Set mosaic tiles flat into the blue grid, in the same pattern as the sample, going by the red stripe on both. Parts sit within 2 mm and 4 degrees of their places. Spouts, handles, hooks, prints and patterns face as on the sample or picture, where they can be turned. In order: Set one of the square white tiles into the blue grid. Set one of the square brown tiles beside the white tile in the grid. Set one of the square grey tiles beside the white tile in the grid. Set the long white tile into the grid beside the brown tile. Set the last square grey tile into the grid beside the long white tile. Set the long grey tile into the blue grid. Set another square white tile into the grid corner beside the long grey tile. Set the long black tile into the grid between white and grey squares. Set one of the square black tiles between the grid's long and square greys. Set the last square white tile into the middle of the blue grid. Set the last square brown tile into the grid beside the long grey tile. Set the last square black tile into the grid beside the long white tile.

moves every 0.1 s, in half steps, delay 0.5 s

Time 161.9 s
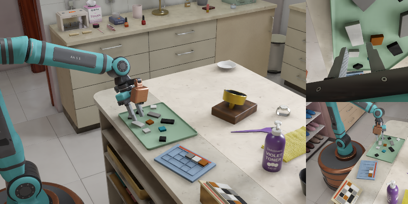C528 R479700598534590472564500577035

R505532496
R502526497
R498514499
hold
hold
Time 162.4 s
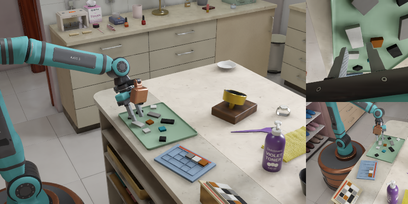C528 R478701598533590473563500577035

hold
R498498499500500500492
hold
R498498499500500500492
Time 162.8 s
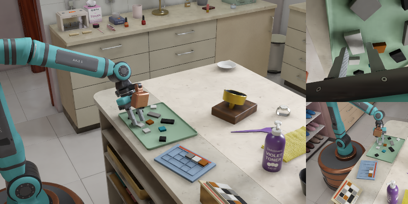C528 R479706598533590472565500576035

R498498499500500500492
hold
R498498499500500500492
R498496499
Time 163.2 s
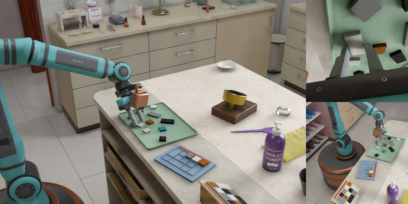C528 R479706598533590472565500576027

R498486499
R502476497500496500500
R510466483500488500500
R521462468500480500500
R534464448500470500500
R545468434500464500500
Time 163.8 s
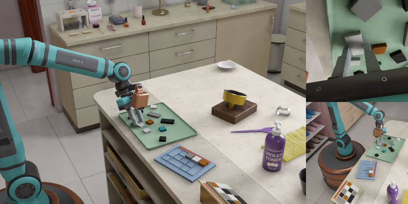C528 R479706598533590472565500576026

R553472420501456498500
R559476409499452497500
R563480402499450497500
R567484400499450497500
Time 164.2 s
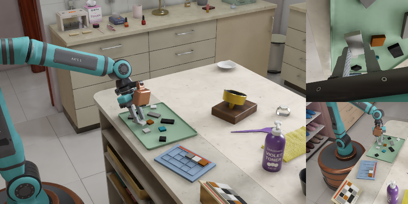C528 R482701594535591476557500582026

R568486398499448497500
R568488398499448497500
R566490397498448499500
R565492399498448499500
